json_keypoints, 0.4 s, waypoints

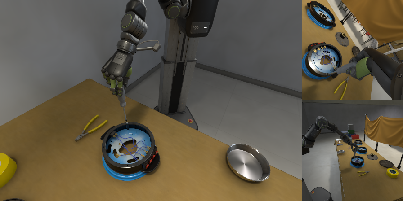R 484 -455 265, -4 -13 -99, 84 -54 4, 18, tips 17 31 113, 25 65 113, 9 66 114, -12 41 61, -26 46 51. Camera 909 -435 579, -73 16 -66, 20 98 2
{"arm": {"points": [489.2, -439.1, 384.3, 468.3, -444.7, 264.7, 500.2, -465.1, 266.1], "thumb": [17.4, 31.4, 112.9], "index": [24.8, 64.9, 113.1], "middle": [9.0, 66.1, 114.4], "ring": [-12.0, 40.8, 61.0], "little": [-26.0, 45.9, 50.6]}}

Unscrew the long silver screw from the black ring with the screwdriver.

{"arm": {"points": [497.0, -447.2, 385.4, 480.0, -444.4, 266.1, 484.3, -466.7, 267.1], "thumb": [22.9, 70.1, 92.0], "index": [22.7, 46.0, 107.3], "middle": [5.6, 46.5, 106.4], "ring": [-12.1, 41.3, 60.8], "little": [-25.9, 46.0, 50.5]}}
